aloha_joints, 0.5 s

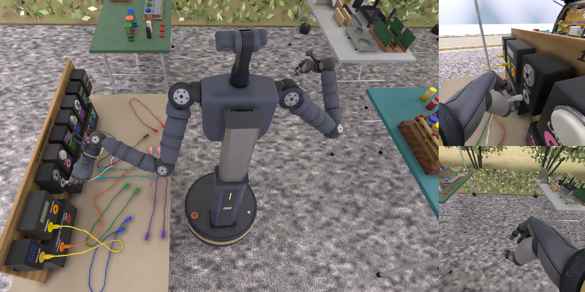R joints -19 51 46 128 74 -80 41, 406 -398 1117, 19 50 -85, 94 -34 0, 13, tips 15 27 124, 16 67 126, 6 43 74, -10 40 66, -22 39 60. L joints -38 13 83 105 -18 -90 116, -152 726 986, -18 62 -76, 98 4 -20, 4, tips 16 -33 124, 16 -59 125, 6 -45 64, -10 -43 57, -21 -41 52. Torso joints 783. Base. Camera -717 177 2057, 56 -9 -82, -8 -100 6
[-0.664, 0.219, 1.441, 1.830, -0.312, -1.573, 2.021, 0.04, 0.016, -0.033, 0.124, 0.016, -0.059, 0.125, 0.006, -0.045, 0.064, -0.010, -0.043, 0.057, -0.021, -0.041, 0.052, -0.339, 0.886, 0.809, 2.240, 1.288, -1.394, 0.715, 0.14, 0.015, 0.027, 0.124, 0.016, 0.067, 0.126, 0.006, 0.043, 0.074, -0.010, 0.040, 0.066, -0.022, 0.039, 0.060, 0.783, 0.000, 0.000, 0.000]

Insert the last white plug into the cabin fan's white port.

[-0.656, 0.243, 1.441, 1.801, -0.318, -1.576, 2.024, 0.00, 0.018, -0.042, 0.122, 0.017, -0.051, 0.122, 0.006, -0.045, 0.064, -0.010, -0.043, 0.057, -0.021, -0.041, 0.052, -0.338, 0.889, 0.808, 2.242, 1.287, -1.395, 0.719, 0.13, 0.015, 0.027, 0.124, 0.016, 0.067, 0.125, 0.006, 0.043, 0.074, -0.010, 0.040, 0.066, -0.021, 0.039, 0.060, 0.783, 0.000, 0.000, 0.000]
